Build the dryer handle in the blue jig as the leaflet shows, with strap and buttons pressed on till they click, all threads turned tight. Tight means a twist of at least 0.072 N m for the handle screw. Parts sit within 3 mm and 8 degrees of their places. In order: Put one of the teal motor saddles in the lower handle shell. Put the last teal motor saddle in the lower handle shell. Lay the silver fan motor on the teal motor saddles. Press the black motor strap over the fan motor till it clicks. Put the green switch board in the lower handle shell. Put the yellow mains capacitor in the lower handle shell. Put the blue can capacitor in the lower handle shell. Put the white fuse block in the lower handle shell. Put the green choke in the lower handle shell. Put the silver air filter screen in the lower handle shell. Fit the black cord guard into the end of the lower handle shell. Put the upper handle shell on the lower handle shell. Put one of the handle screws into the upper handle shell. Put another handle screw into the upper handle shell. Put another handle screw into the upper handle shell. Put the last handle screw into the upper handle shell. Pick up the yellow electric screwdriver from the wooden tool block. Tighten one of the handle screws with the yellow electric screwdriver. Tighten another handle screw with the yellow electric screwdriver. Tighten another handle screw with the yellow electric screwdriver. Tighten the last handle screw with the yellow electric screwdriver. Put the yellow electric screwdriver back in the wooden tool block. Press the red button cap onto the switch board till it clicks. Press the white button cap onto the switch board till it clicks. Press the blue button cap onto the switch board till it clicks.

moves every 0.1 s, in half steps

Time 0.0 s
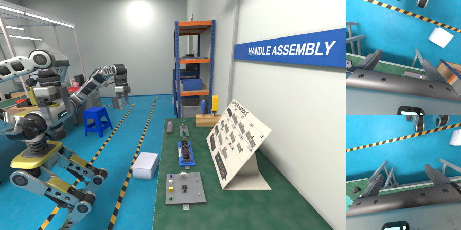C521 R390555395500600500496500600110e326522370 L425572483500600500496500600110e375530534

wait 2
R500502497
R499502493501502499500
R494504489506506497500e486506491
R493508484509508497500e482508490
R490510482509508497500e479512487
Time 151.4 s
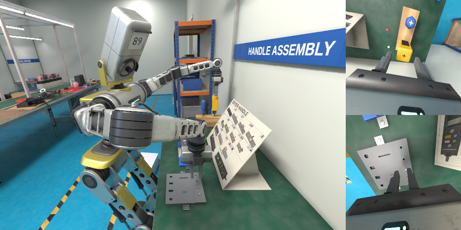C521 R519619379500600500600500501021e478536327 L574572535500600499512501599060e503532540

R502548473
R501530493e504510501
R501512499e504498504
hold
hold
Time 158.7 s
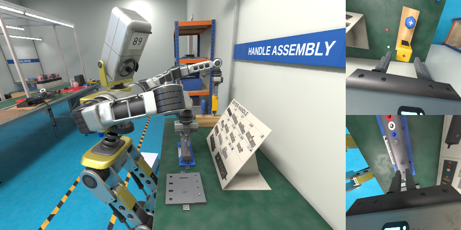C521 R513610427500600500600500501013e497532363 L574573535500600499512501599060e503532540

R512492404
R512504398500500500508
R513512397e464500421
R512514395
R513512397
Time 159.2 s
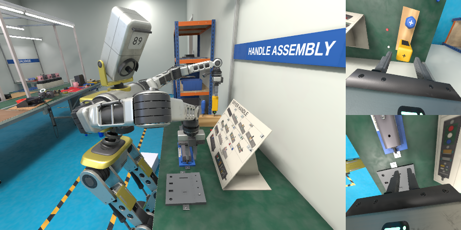C521 R516612400500600501600500501021e487531341 L574572535500600499512501599060e503532540

R510514397
R510514397
R512514398
R513524405
R512536418e469516469
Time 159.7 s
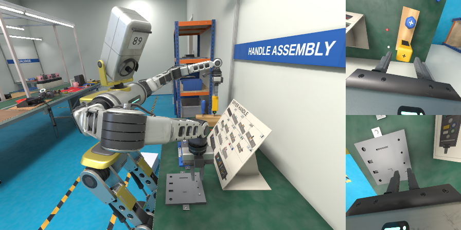C521 R519617373500600501600500501021e474535324 L574572535500600499512501599060e503532540

R507544448
R503544477
R500530494
hold
hold
hold
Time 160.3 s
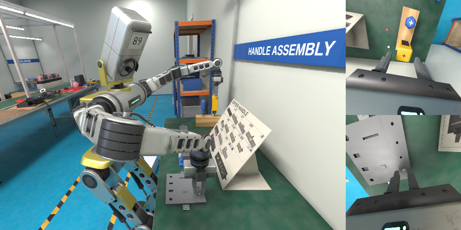C521 R520624368500600500600500501021e473539322 L574572535500600499512501599060e503532540

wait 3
R500500500
hold
hold
R501512501
R503522503
R501522501
R500514500
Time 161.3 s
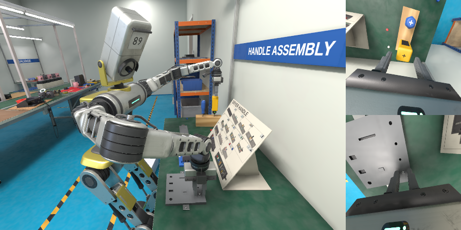C521 R520628369500600500600500501021e474541323 L574572535500600499512501599060e503532540

R500506500
hold
R500500500500500500486
hold
hold
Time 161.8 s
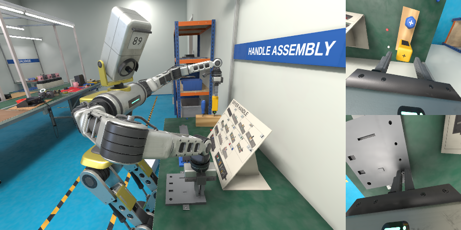C521 R520628369500600500600500501008e474541323 L574572535500600499512501599060e503532540

hold
R500500500500500500497
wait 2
R500478500
R501454501
R500434506
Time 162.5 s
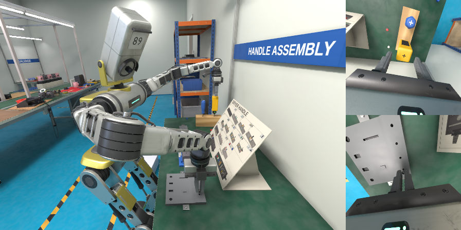C521 R520622369500600500600500501008e473539323 L574572535500600499512501599060e503532540

R497428517
R494442545
R488464573e530474533
R487484592e545480548
R487494600e551486557
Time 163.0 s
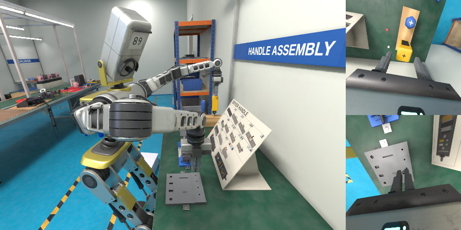C521 R518611386500600500600500501008e477532328 L574572535500600499512501599060e503532540

R484500603e552492564
R484500603e549494567
R485500602e546496572
R487500600
R485502599
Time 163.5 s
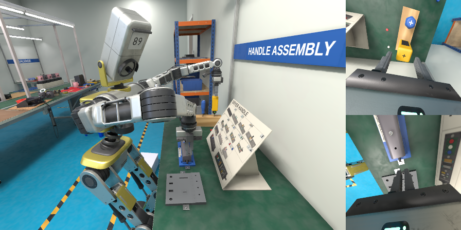C521 R514611413500600500600500501008e491530347 L574572535500600499512501599060e503532540

R487506592
R491520565
R496532535
R499524513
hold
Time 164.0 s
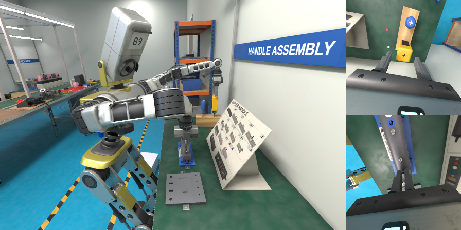C521 R512616425500600500600500501008e496534360 L574572535500600499512501599060e503532540

hold
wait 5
R500502500
hold
R500504500
R500506500
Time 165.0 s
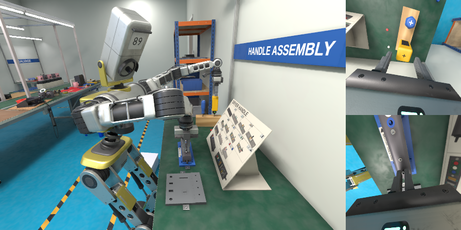C521 R512616425500600500600500501008e497534360 L574572535500600499512501599060e503532540

R500508500
R501508499
hold
R500502500
hold
hold
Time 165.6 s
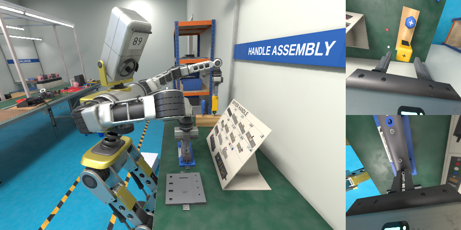C521 R513618425500600500600500501008e497535360 L574572535500600499512501599060e503532540

hold
R500502500
hold
R500502500500500500505
hold
hold
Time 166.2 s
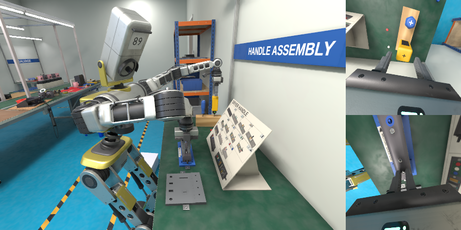C521 R513618425500600500600500501013e497535360 L574572535500600499512501599060e503532540

hold
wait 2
R500496500
R500484500504500501500
R500474503511500500500
R500480506525500500500
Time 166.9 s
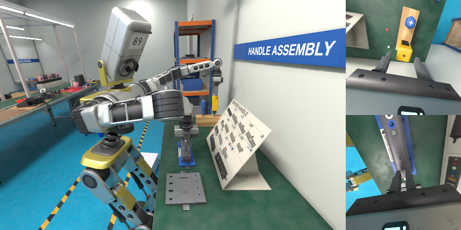C521 R513614426500600506600500501013e496534358 L574572535500600499512501599060e503532540

R500490508537500500500
R500498508544500502500
R500498508545500500540
R500500508545500500540
R500498508545500500540e464552438
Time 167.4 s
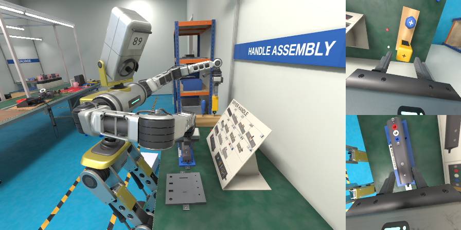C521 R512614428500589545600500501055e489544339 L574572535500600499512501599060e503532540

R500498508545500500514
R499498510545500500500
R500498508547500502500
R500496506547500502500
R500498506545500500500
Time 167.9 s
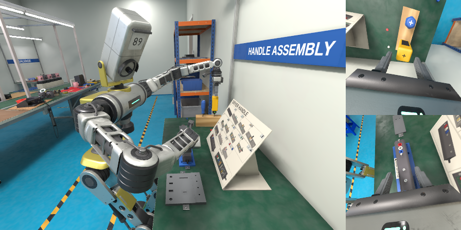C521 R512613430499563578600501501060e478562327 L574572535500600499512501599060e503532540

R500500506541500499500
R500508503531500500500
R501516501520500500500
hold
R500504500
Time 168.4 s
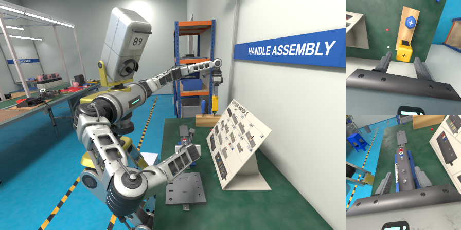C521 R513615430499546589600500501060e469577325 L574572535500600499512501599060e503532540

R500500500
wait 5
R499508501 L501518501
R500518503 L500538503500502500500
R501524501 L500552503
R500522500 L499556501
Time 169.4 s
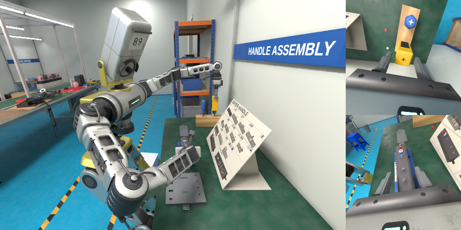C521 R513618431499546589600500501060e469578326 L574579535500600499513501599060e503535541

R500522500 L500558500
R500520500 L500556500
R500512500 L500546500
L500534500e497502503
L500518500e499498501
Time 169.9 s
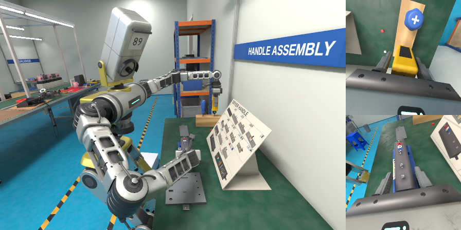C521 R513622431499546589600500501060e469581327 L574593535500600499512501599060e502539543

hold
L500500500
hold
R500500500501500499477 L500500500500500500460
L500500500500500500460
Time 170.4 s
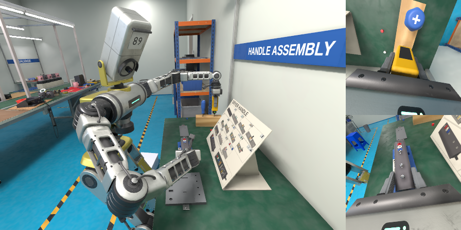C521 R513622431500545589600500501043e469581327 L574593535500600499513501599041e502539543

R500500500500500500500 L500500500500500500460
L500500500500500500490
R500502500500500500492 L500500500500500500490
L500500500500500500490
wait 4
R500504500497500500500 L500476500
R500506500 L500452500
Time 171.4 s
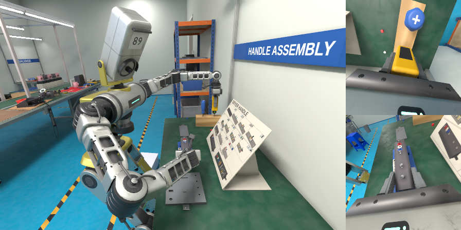C521 R513622431499546589600500501043e469581327 L574592535500600499513501599042e502538543

R500508500497500500500 L501426499
R500510500494500500500 L500414497
L494408491
L486416483
L465442459e480482511
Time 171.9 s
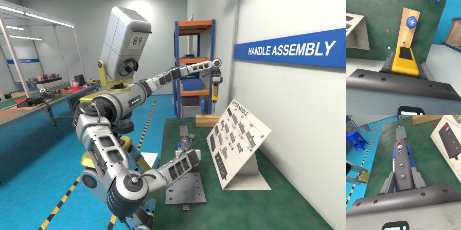C521 R513622431499546589600500501043e469580327 L572571534500600499512501599042e503532541

L445470433e466492525
L433490423
L430498418
L428502416
L427502415
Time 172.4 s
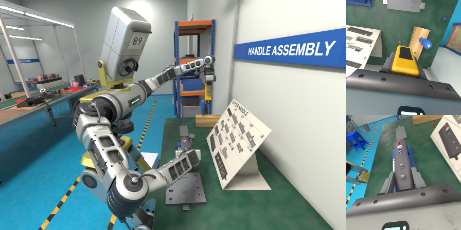C521 R513622431499546589600500501043e469580327 L555567514501600500513500599042e495533547

L427502415
L430502415e497494500
L430502415e501488496
L428502416e507484490
L427502415500500500500e513478485
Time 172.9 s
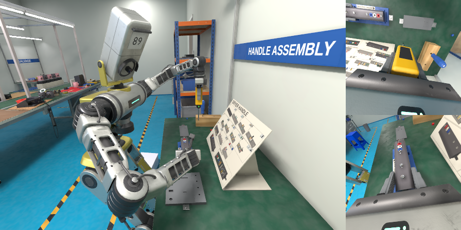C521 R513622431499546589600500501043e469580327 L536567492501600500513500599042e494531547

L427504415e520476477
L428504413e524468470
L431506416e529464461
L435518423e529468461
L444534435
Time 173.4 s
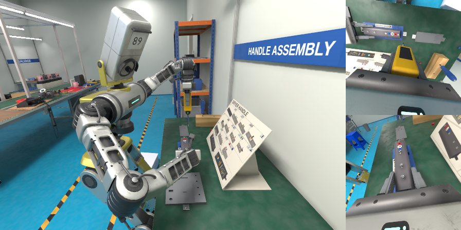C521 R513622431499546589600500501043e469580327 L517570470501600501513499599042e500523539

L465548459
L486550480
L497532494
L499510499
hold
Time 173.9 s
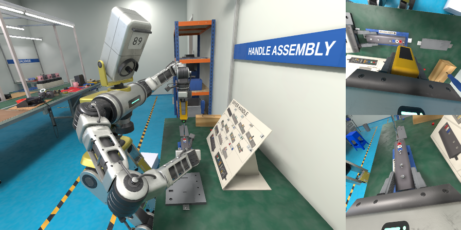C521 R513622431499546589600500501043e469580327 L513579464501600500513500599042e504524536

hold
hold
hold
hold
L503498500
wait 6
L501504499
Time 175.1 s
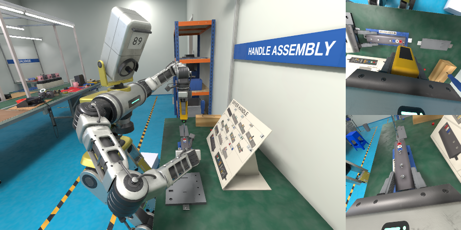C521 R513622431499546589600500501043e469580327 L513579464500600500513500599042e504524536

L501510499
L500512500
L500508500
L501510501
L501512501
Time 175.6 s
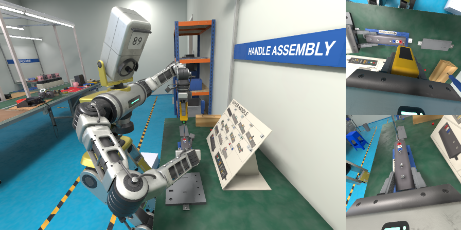C521 R513622431499546589600500501043e469580327 L513580464500600500513500599042e505525536

L501516501
L501518501
L504520501
L503520500499500499500
L503522500
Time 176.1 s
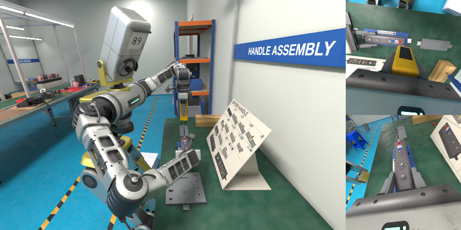C521 R513622431499546589600500501043e469580327 L513580464500600501512499599042e505524535

L500522500
hold
L503524503
hold
L500524500
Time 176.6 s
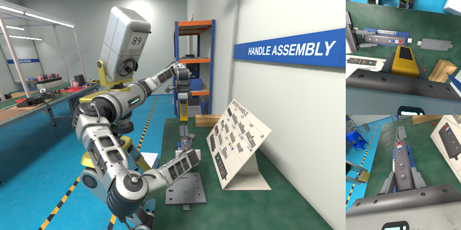C521 R513622431500546589600499501043e469580327 L513581464501600500512500599042e505525536

hold
hold
L503524500
L500526500
hold
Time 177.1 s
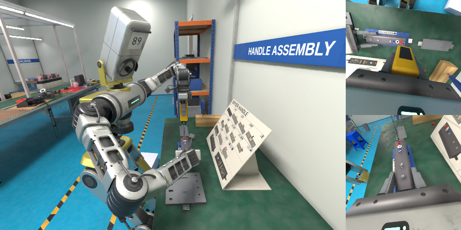C521 R513622431500546589600499501043e469580327 L513581464500600500512500599042e505525536

hold
L503526500
hold
hold
hold
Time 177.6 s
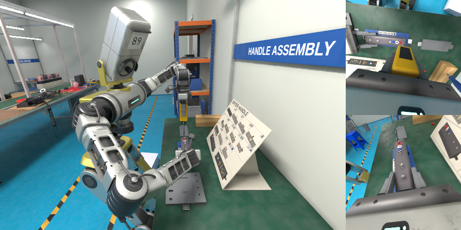C521 R513622431500546589600499501043e469580327 L512581464499600501512499599042e505525536

hold
hold
hold
hold
hold
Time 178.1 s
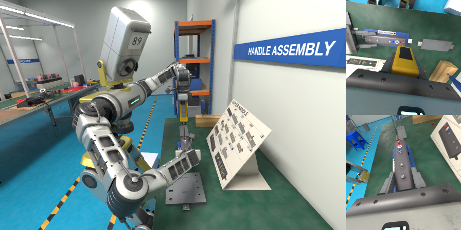C521 R513622431499547589600500501043e469580327 L513582464500600500512500599042e505525536

hold
hold
hold
hold
hold
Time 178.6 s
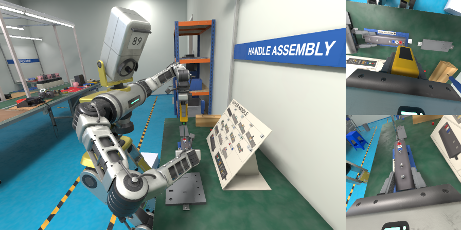C521 R513622431499547589600500501043e469580327 L513582464500600500512500599042e505525536

hold
hold
hold
hold
R501510499
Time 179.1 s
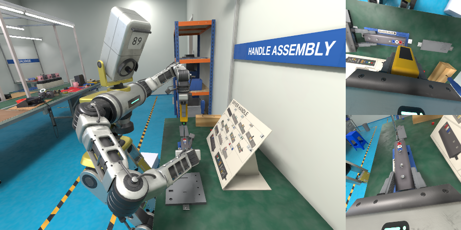C521 R512622431500547588600500501043e469580327 L513582464500600500509500600042e505525536

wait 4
L500510500500504500500
L500504500500500500500
L501500501500496500500
L501496501500492500500
L501492499
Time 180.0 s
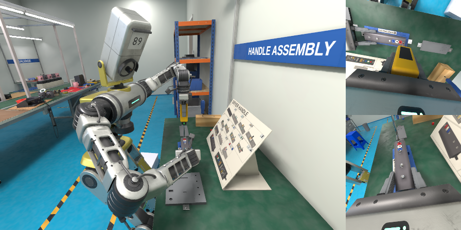C521 R513622431499547588600500501043e469580327 L513582464500600500505500600042e505525536

L500486497
L500478489e501480490
L503474475500504500500e509474477
L503482449500508500500e526470452
L503496429500510500500e537472432
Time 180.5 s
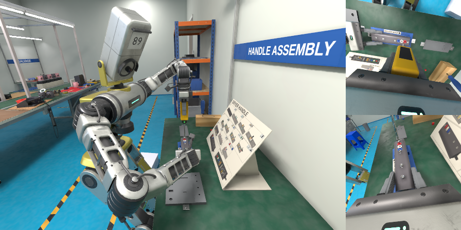C521 R513622431499547588600500501043e469580327 L513577456500600500508500600042e507520530

L500506435500508500500e534480435
L500510455500506500500e524492453
L502508476e513498476
Le503500494
hold
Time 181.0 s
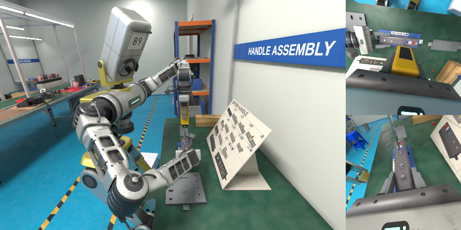C521 R513622431499547589600500501043e469580327 L513579448500600500512500599042e513518519

hold
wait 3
L500504500
L500508500
L500508500
L500508500
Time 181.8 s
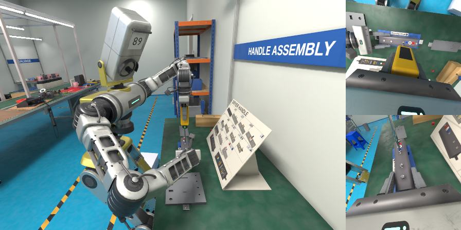C521 R513622431499547589600500501043e469580327 L513581448500600500512500599042e513518520

L501508501
L501508501
L501510501
L501514501
hold
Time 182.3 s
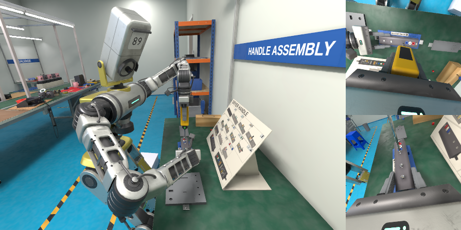C521 R513622431499547589600500501043e469580327 L513581448500600500512500599042e513519520

L501516501
L501518501
hold
L501518501
L501520501
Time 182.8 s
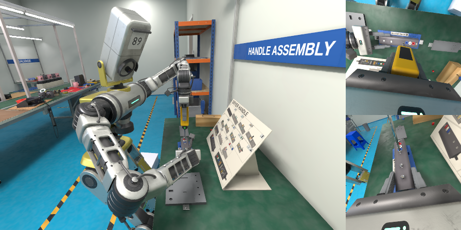C521 R513622431499546589600500501043e469580327 L513581448500600500512500599042e513519520

hold
hold
L501520501
L501520501
hold
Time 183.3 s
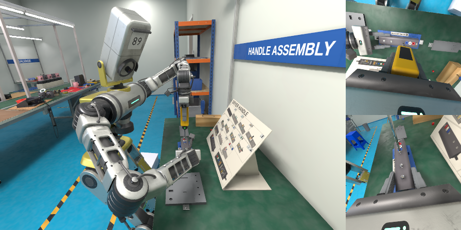C521 R513622431499546589600500501043e469580327 L513581448500600500512500599042e514519519

L501522501
hold
hold
L503522503
hold
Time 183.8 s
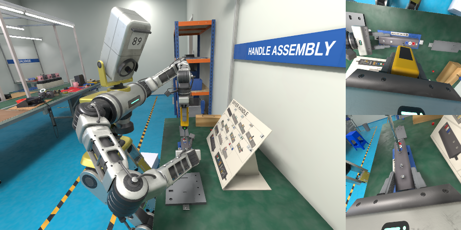C521 R513622431499546589600500501043e469580327 L513582448500600500512500599042e514519519

hold
hold
hold
L501520501
hold
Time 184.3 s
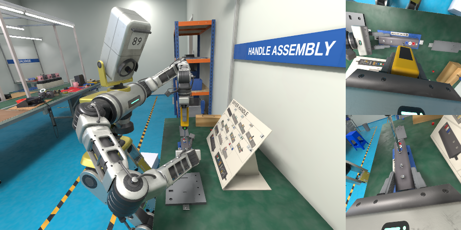C521 R513622431499546589600500501043e469580327 L513582448500600500512500599042e514519519

hold
hold
hold
hold
hold
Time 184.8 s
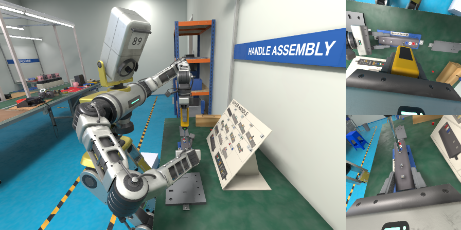C521 R513622431499547588600500501043e469580327 L513582448500600500511500599042e514519519

hold
hold
hold
hold
hold
L501510501500500500500
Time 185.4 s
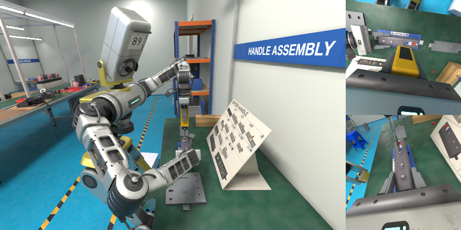C521 R513622431499547588600500501043e469580327 L513582448500600500511500599042e514519519

L501504501500496500500
L501500501500492500500
L501496501500490500500
L500492500500492500500
L501486499
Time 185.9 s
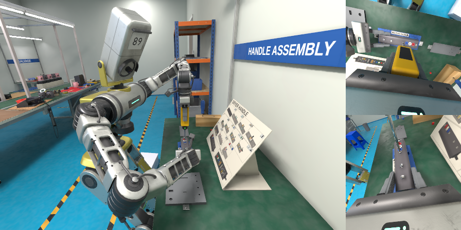C521 R513622431499547588600500501043e469580327 L513581448500600500504500600042e513519520

L501478490500502500500
L500474477500504500500
L502482453500506500500e512478455
L502494436500510500500e519480434
L502506439500510500500e519490439
